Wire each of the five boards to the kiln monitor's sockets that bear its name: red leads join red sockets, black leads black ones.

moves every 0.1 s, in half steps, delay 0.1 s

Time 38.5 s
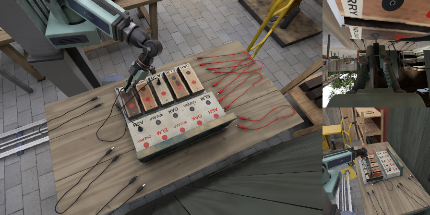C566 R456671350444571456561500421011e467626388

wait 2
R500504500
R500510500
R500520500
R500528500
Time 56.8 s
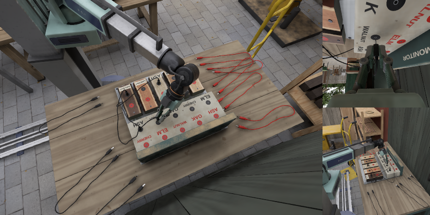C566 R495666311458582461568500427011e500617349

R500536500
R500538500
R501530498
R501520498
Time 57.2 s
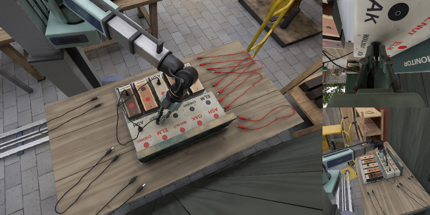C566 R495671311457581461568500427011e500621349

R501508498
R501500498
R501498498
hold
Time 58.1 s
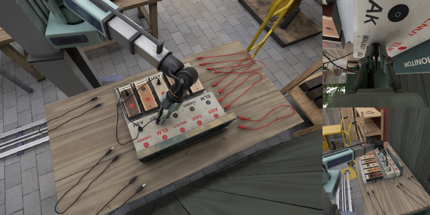C566 R495671311458582461568500427014e500621349

R502496501501500498500
R508478509505500497500
R517454517510500490500
R523426526518502481500
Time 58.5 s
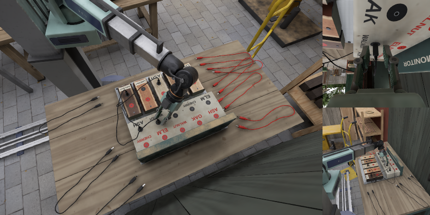C566 R496670311458582461568500427029e500620349

R520406526524502473500
R503406515529504467500
R482418501533504462500
R452442480533504462500
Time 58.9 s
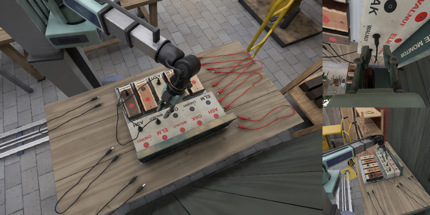C566 R499659315467589470567500426029e498605347

R430462462533504459500
R410482449531504461500
R395496439531504461500
R387508433530504463500
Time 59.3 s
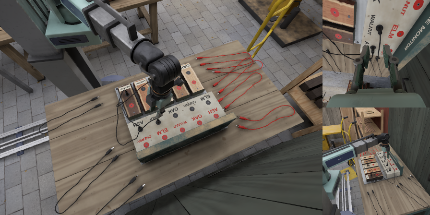C566 R490649310489599490565500424029e480595335

R383516429529504464500
R381524428528504466500
R381528428528504466500
R380532429526502467500
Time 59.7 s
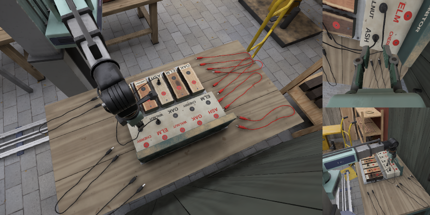C566 R471651299509599507564500423029e455596317

R380536429526502467500
R381540430525502466500
R383546432525504466500
R385550433525504466500
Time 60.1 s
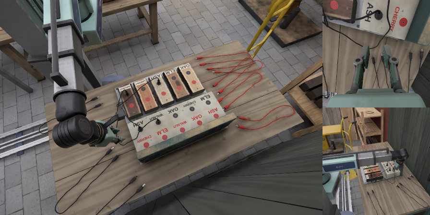C566 R455656289525595520563500422029e430604299

R386554434528504466500
R389560437529504464500
R392566439527504463500
R405572446529504461500
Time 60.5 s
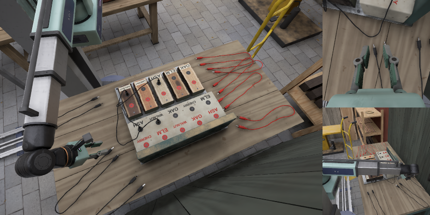C566 R434665276545582535561500421029e406616282

R418574455529504461500
R442564466525504466500
R465550480518502474500
R482530491511502483500
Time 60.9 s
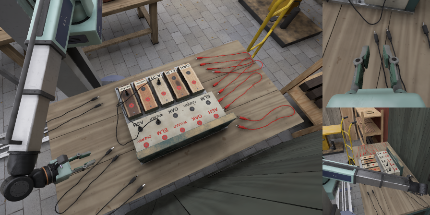C566 R421676268562564545559500419029e386635267

hold
hold
R500502500
hold
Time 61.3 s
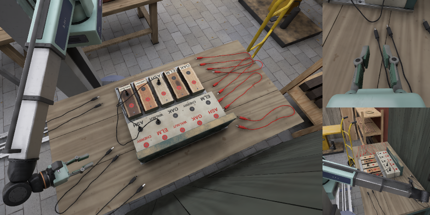C566 R418680267567557548558500419029e382642264

hold
R523506513
R544512528
R561522539
R564530541500502500500
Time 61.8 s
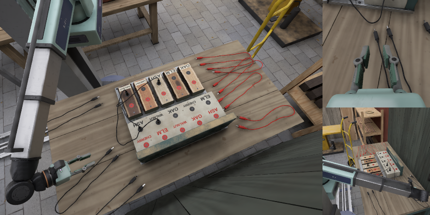C566 R421681269567557548558500419029e384643266

R561540539
R553546533
R537544524
R523536516
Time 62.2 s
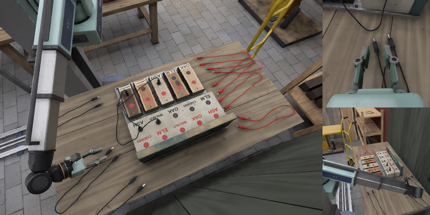C566 R431687275567557547558500418030e392648273

hold
R504510501
hold
R500502500
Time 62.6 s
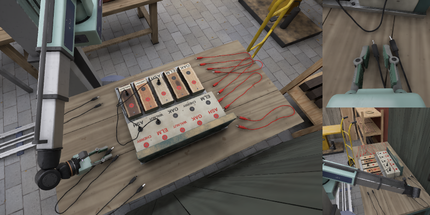C566 R434691277567557547558500418030e395652274

hold
hold
R500500500500500500470
hold
hold
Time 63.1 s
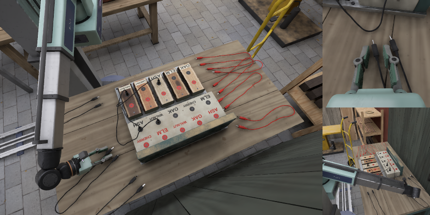C566 R434691277567557547558500418030e395652274

hold
hold
hold
R502488501497500503500
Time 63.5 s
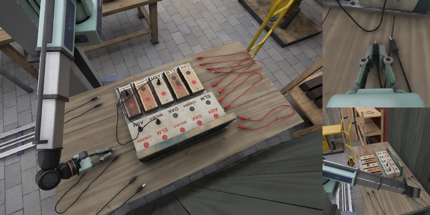C566 R434691277567557547558500418011e395652274

R504464501493500512500
R515432504485500522500
R527400509481498531500
R543382514476498537500
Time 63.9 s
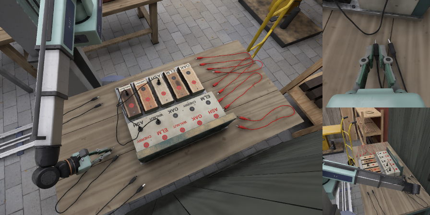C566 R435685277563564544558500418011e397645276

R556374520471498539500
R567376525471498539500
R576382530473498537500
R584390536474500536500
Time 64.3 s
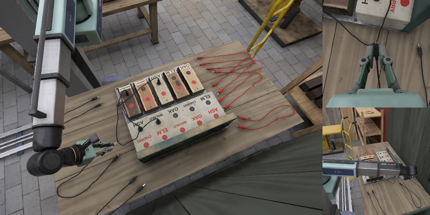C566 R444665281546582534559500419011e411620285

R593396541474500536500
R599404549474500536500
R604414553475498534500
R609424557475498534500
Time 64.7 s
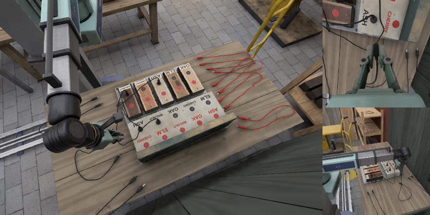C566 R456650286531593522559500419011e432599298

R613434560475498534500
R619446562475500534500
R622458565475500534500
R625474567475498534500
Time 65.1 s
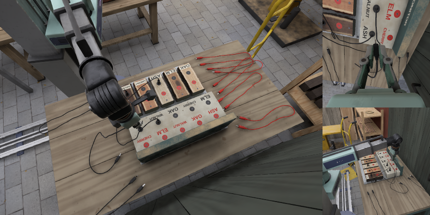C566 R476638297509599507560500420011e456586313

R625486567474498536500
R625506567473498537500
R622528565471498539500
R612552559471498539500
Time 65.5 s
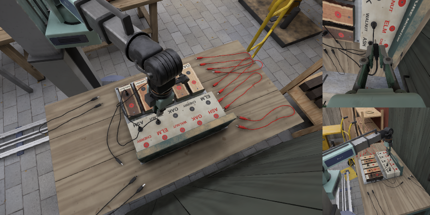C566 R494636307492600494560500420011e482583329

R598574553469498539500
R579598543469498539500
R558616534469498539500
R538616523474498536500
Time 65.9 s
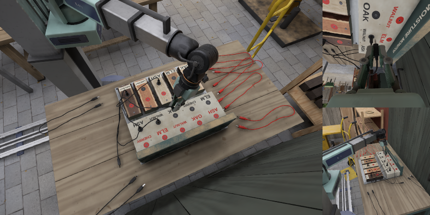C566 R512649317468592475561500421011e507595344

R522598515480498528500
R512568507486500517500
R505538504
R502516501497500503500
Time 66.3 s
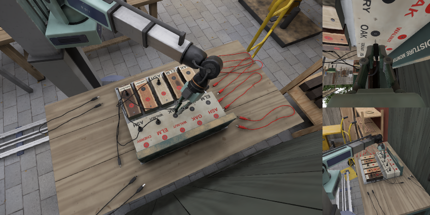C566 R515664319455582465561500421011e519614352

hold
hold
hold
R501504498
R503512497
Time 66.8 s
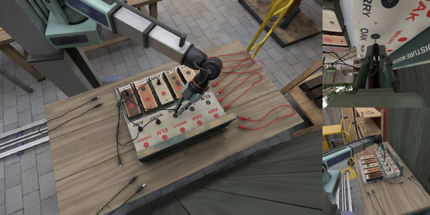C566 R515665319455582465561500421011e520617353

R503522497
R501526498
R500522500
hold
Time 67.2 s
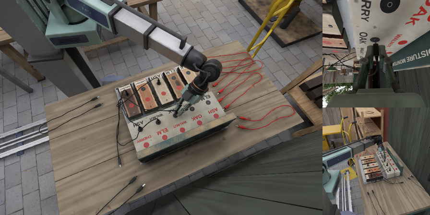C566 R516668319454582465561500421011e521619353

hold
R501506498
hold
hold
R501518498
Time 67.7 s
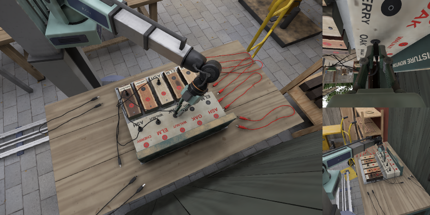C566 R516669319454582465561500421011e521620353

R501530498
R501530498
hold
R503510497
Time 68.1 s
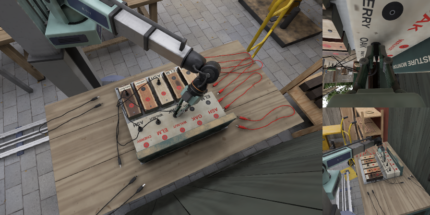C566 R515671319454581464561500421011e521622353

R503500497
R503498497
hold
hold
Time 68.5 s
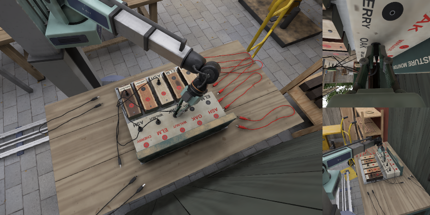C566 R515671319454582465561501421011e521622353

R503498497498500499518
hold
hold
hold
hold
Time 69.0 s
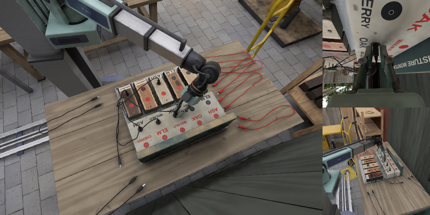C566 R516671319454582465561500421016e521621353

hold
R502496501501500498500
R509478508504500495500
R519452515509500489500
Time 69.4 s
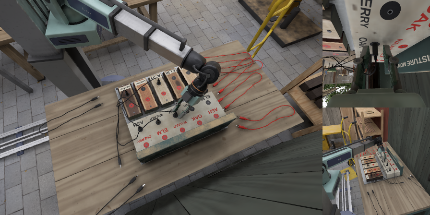C566 R516670319455582465561500421029e521621353

R521420519516500480500
R513396516523500472500
R488390498528500466500
R462398480529500461500
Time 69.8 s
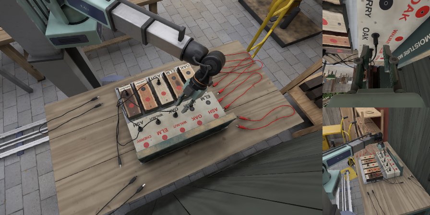C566 R519660321462588471561500421029e519609352

R434420457530500460500
R412440440530500460500
R398460426529500461500
R393476416527500463500
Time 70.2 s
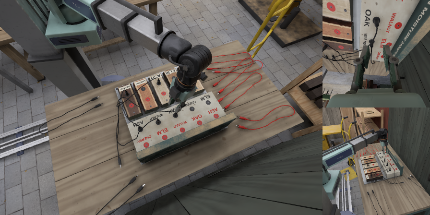C566 R508645315485598489561500421029e502592340

R391490412526500464500
R392502408525500466500
R394512405524500468500
R397522402522500469500
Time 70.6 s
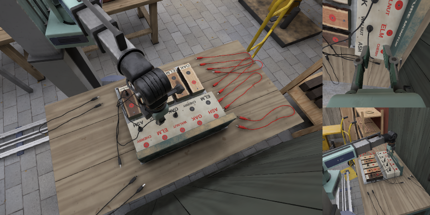C566 R491643300505600504561500421029e477589321

R401530400522500469500
R404538399522500469500
R408544398522500469500
R412548396521500471500
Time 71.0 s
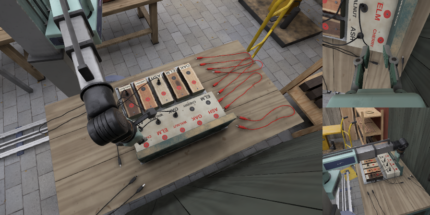C566 R476648284522596517561500421029e456594300

R419556394523500472500
R423560395523500472500
R429568394524500470500
R430572395522502469500
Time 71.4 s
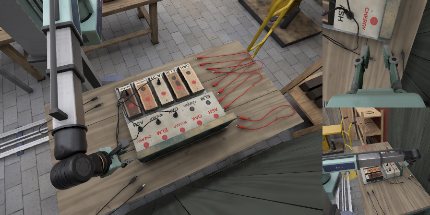C566 R464655269535590527561500421029e437604278

R435576396524502468500
R439580397524502468500
R445582402526500464500
R452582413527500463500
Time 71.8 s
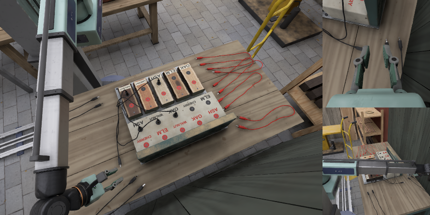C566 R453669250552576540561500421029e421621255

R465568436525500466500
R479550460518500474500
R489528481511500483500
hold
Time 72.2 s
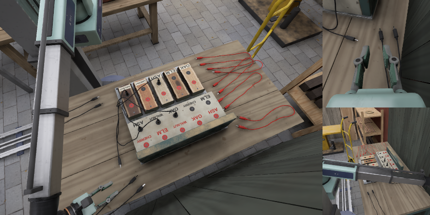C566 R448679240563561548561500421029e410640237

hold
hold
hold
R522506510
R548512520
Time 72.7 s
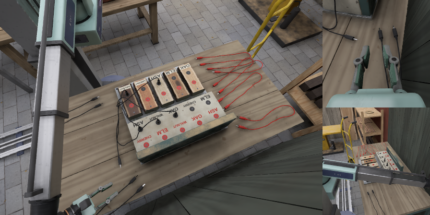C566 R447680239565557550561500421029e408643236

R567520528
R571528529500498500500
R566540530
R557548525
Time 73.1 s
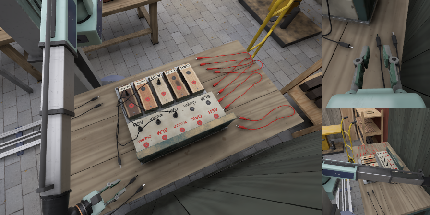C566 R454682243565557550561500421029e416645239

R541544520
R524536512
R511522506
hold
